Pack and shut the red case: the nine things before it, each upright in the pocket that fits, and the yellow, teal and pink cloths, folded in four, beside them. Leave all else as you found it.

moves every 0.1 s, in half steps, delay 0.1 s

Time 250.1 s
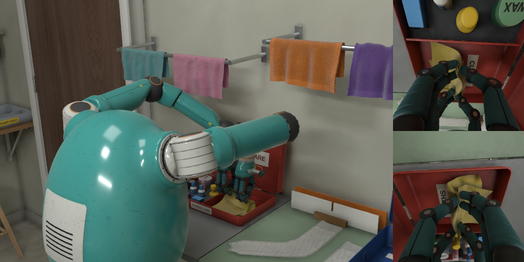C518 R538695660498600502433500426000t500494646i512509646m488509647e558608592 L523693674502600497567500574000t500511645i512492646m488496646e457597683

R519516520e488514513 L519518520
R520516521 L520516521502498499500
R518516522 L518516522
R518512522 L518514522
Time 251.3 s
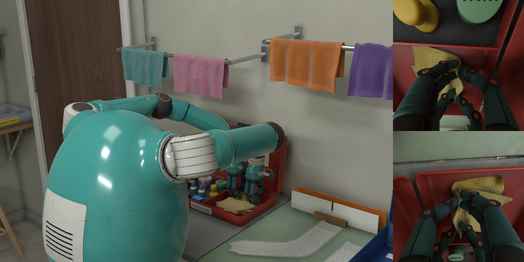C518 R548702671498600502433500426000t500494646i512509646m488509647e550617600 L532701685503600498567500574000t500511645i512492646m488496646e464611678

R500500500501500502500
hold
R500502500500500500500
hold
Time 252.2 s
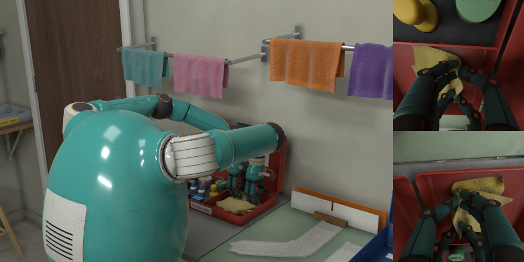C518 R548702671497600502433500426000t500494646i512509646m488509647e550617600 L533701685503600498567500574000t500511645i512492646m488496646e464611677

R503498505t500493499i500503500m500504499 L504498503t500503500i500495501m500492500
R504498503t500494500i500502501m500502500 L504498503t500504501i500494501m500491500
R504496503t500489500i500508501m500508500 L504496504t500507501i500492501m500489501
R504494503t500494500i500505500m500505500 L503494505498500501500t500505500i500495500m500494500
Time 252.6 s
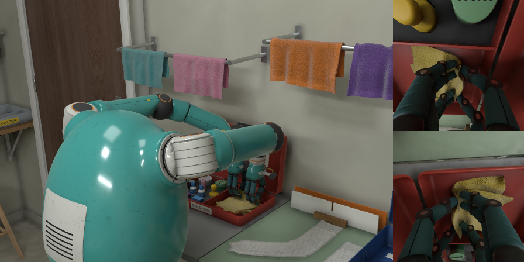C518 R549702672497600502433500426004t500489645i512511646m488510646e549618600 L533701686503600498567500574006t500513645i512489646m488490646e465612677

R502492504t500494500i500506500m500506500 L502492504t500505500i500495500m500495500
R502488504i500504500m500505500 L501490502m500497500
R501482502t500497500i500504500m500504500 L501482502t500503500i500496500m500497500
R502472499t500497500i500504500m500504500 L499474503t500503500i500496500m500497500
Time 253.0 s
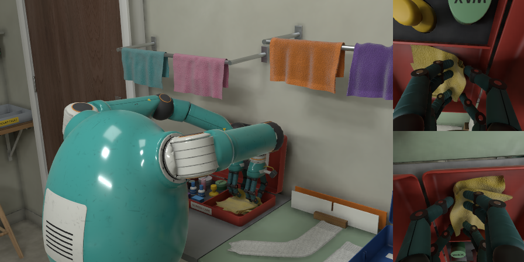C518 R549700672497600502433500426019t500481645i512517646m488517647e549617601 L534699686502600497567501574019t500519645i512483647m488482646e465611677

R501464497 L498466501
R499460494t500498500m500502500e512466492 L494462496t500502500m500498500
R493464481 L485464492
R486468473t500498500i500501500m500501500 L475470486t500501500i500499500m500498500
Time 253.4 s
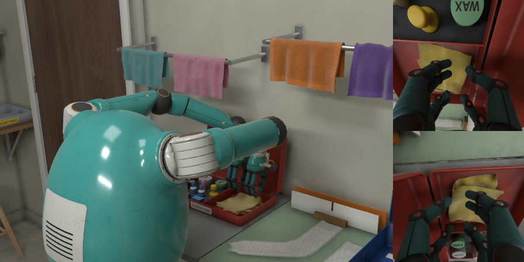C518 R550693672497600502433500426025t500479645i512521646m488521647e551612599 L533692686502600497567500574025t500522645i512479647m488480646e463606678

R484474468 L470476481m500499500
R484476468 L470478481
R487482471 L474482484
R492488479 L482488487500500500500
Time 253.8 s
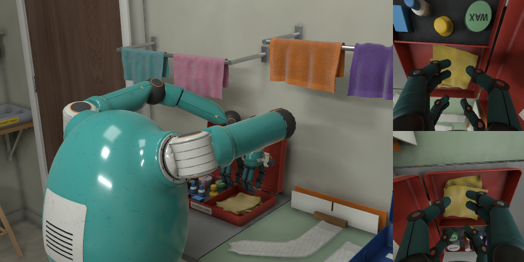C518 R546687665498600503433500426028t500477645i512522647m488522647e557605593 L527686683502600497567500574027t500523646i512478647m488478647e458598683

R495492491 L492494493
L497498499
R500500500
hold
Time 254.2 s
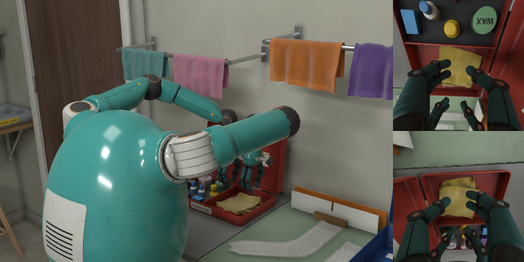C518 R545685663498600503433500426028t500477645i512522647m488522647e559603591 L525685681503600498567500574027t500523646i512478647m488478647e456595684

hold
R495504498502500499500 L493500495e497488499
R489508496506498499500 L484498490t500501500m500499500
R482510496510498497500 L470494484
R475514495513500495500 L458494474503500501500
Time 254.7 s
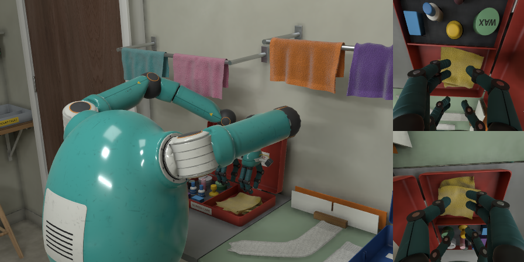C518 R544685662498600503433501426028t500477645i512522647m488522647e559603591 L524685680502600497567500574027t500523646i512478647m488478647e455593684

R468518494515500495500 L450494472
R467518492518500495500 L447494471501500502500i500499500
R467520492518498495500e506494490 L447494471502502504500
R470520493516498496500 L447492471t500502500i500498500m500498500
